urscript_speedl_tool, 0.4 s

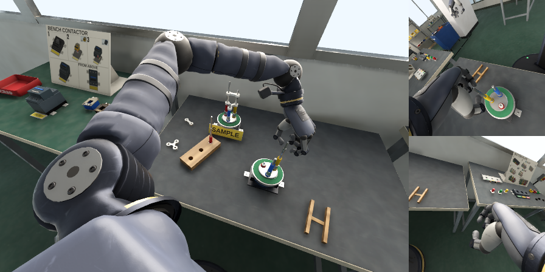R 495 364 -183, -17 97 19, 76 0 65, 11, tips 17 28 106, 18 66 108, 6 43 74, -10 40 66, -21 39 59. L 252 422 340, -10 99 -9, -54 2 84, 13, tips 18 -27 106, 17 -67 107, 7 -44 74, -10 -41 65, -21 -39 59. Base. Head 50 47. Camera 605, 0 73 68, 100 0 0

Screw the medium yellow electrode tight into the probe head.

speedl(in_tool([0.000, 0.000, 0.000, 0.00, 0.00, 0.00]), a=5) # right
rq_move(226) # right
set_thumb([0.000, 0.000, 0.000]) # right
set_index([0.000, 0.000, 0.000]) # right
set_middle([0.000, 0.000, 0.000]) # right
set_ring([0.000, 0.000, 0.000]) # right
set_little([0.000, 0.000, 0.000]) # right
speedl(in_tool([-0.002, 0.001, 0.050, 0.08, 0.48, -0.37]), a=5) # left
rq_move(219) # left
set_thumb([0.000, 0.000, 0.000]) # left
set_index([0.000, 0.000, 0.000]) # left
set_middle([0.000, 0.000, 0.000]) # left
set_ring([0.000, 0.002, 0.002]) # left
set_little([0.000, 0.000, 0.000]) # left
set_base([0.000, 0.000, 0.000])
set_head([0.00, 0.00])
